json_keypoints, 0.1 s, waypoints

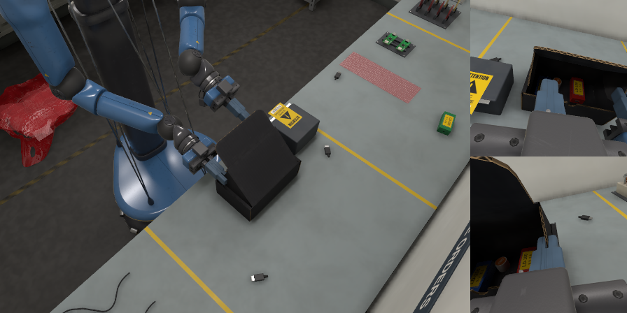R 554 -32 907, 98 12 -13, 12 -99 -1, 2. L 466 117 970, 92 15 -36, 16 -99 0, 0. Base. Camera 949 -319 1774, -42 34 -84, 64 77 0
{"right": {"points": [436.1, -46.3, 923.3, 553.0, -21.5, 907.2, 555.5, -43.3, 907.0]}, "left": {"points": [355.3, 99.3, 1012.7, 467.5, 107.5, 969.7, 464.3, 127.3, 969.8]}, "base": [0.0, 0.0, 0.000]}

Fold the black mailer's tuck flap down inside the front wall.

{"right": {"points": [437.1, -47.7, 923.0, 553.8, -23.8, 905.4, 556.1, -43.9, 905.0]}, "left": {"points": [384.7, 67.2, 1106.8, 471.6, 68.8, 1023.5, 469.0, 88.8, 1023.6]}, "base": [0.2, 0.9, -0.001]}
